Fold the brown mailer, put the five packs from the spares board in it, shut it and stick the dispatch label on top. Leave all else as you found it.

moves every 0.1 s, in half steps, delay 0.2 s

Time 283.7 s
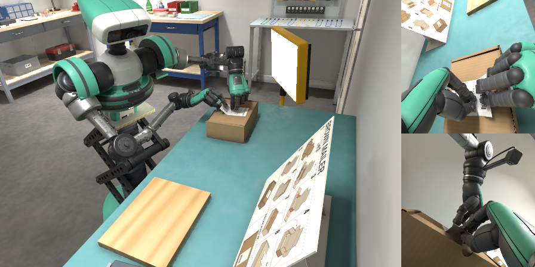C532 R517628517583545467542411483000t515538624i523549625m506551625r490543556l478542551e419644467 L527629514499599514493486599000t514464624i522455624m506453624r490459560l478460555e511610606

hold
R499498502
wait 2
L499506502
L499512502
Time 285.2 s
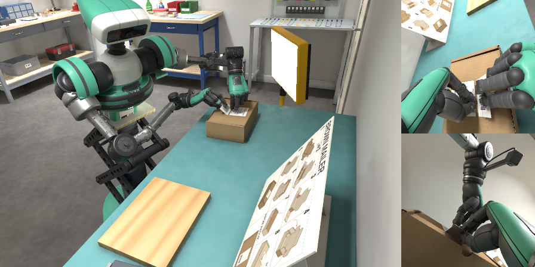C532 R517628518583545467542411484000t515538624i523549625m506551626r490543556l478542551e419644467 L527630513499599514492486599000t514465623i521457623m506454623r490458557l478458552e511610606

Rt500508497i499495498
R501494503501500503500t500503499i500498499m500499500 L501530503
R502492501t500499500i500501500m500501500
R502490501502500505500t500499500i500502500m500502500 Lr500499499
R502490501502500505500t500499499i500503500m500503500
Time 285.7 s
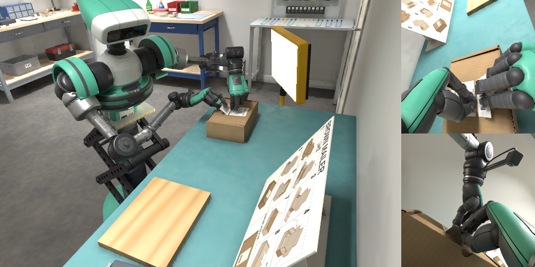C532 R517627518582546467543411483000t514535625i523549625m506551625r490543556l478542551e419644467 L527630513499599514492486599000t513465623i521457623m506454623r490457557l478458552e511610606

Rt500499499i500503500m500503500
Rt500498499i500508500m500507500r500499501l500499501
Rt501497499i500509500m500508500r500500503l500500503
Ri500508501r500499504l500499504
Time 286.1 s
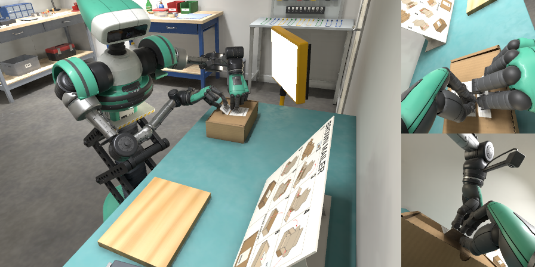C532 R517626518582548468545412482009t514531625i523553625m506555625r490543556l478542551e420644468 L527630513499599514492486599000t513465623i521457623m506454623r490457556l478458551e511610606

Rl501498506
R500500500r500497504
R495500502r500498504l500499502
R491500505t501503500l500500502
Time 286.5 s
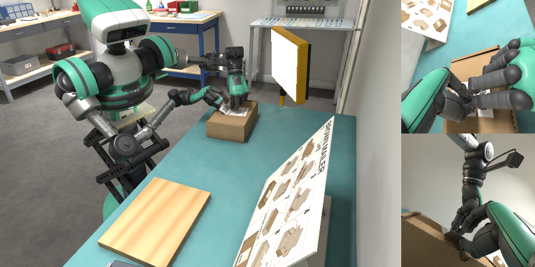C532 R517626518582548468544412482019t515527624i523561626m506561625r490541561l478540557e419644468 L527630513499599514492486599000t513465623i521457623m506454623r490457556l478458551e511610606

R486500507501500503500r500500502
R483498508t501505499r500500502
R483498510
R480496511l501499501
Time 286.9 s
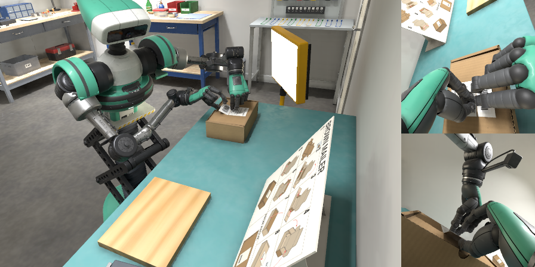C532 R515626518581549467545413482019t516527625i523561626m506561625r490540565l478540559e419644468 L527630513499599514493486599000t514465623i521457623m506454623r490457556l478458551e511610606

R477494514501498503500t499505499e498500499
R479494513t499505499 L503528503
R485496511t499505498
R493502501t499501500
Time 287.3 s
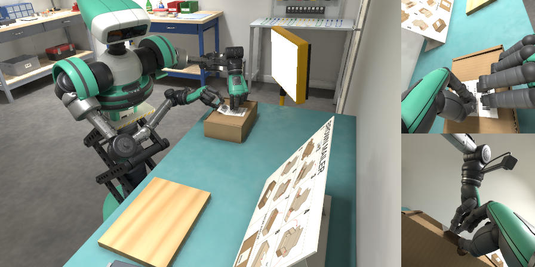C532 R510625520581549468546413482015t515532624i523561626m506561625r490540566l479539560e418644468 L527630514499599514493486599000t515465623i521457623m506454623r490457556l478458551e511610606

R503504499
L504530502
hold
R504502500
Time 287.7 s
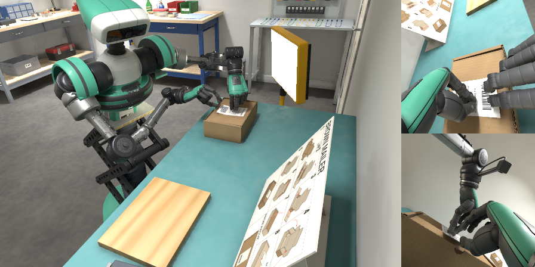C532 R510626520581549468546413482015t515532624i523561626m506561625r490540566l479539560e418645468 L527630514499599514492486599000t515465623i521457623m506454623r490457556l478458551e511610606

hold
hold
hold
R508504497
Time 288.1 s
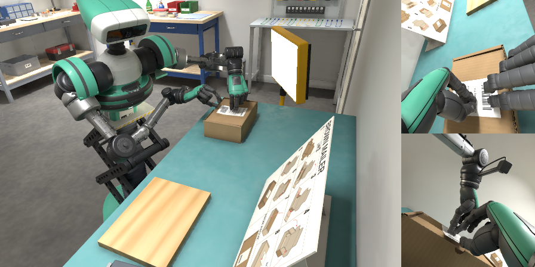C532 R510626520581550468546413482015t515532624i523561626m506561625r490540566l479539560e418645468 L527630514499599514492486599000t515465623i521457623m506454623r490457556l478458551e511610606

R510506496
hold
hold
hold
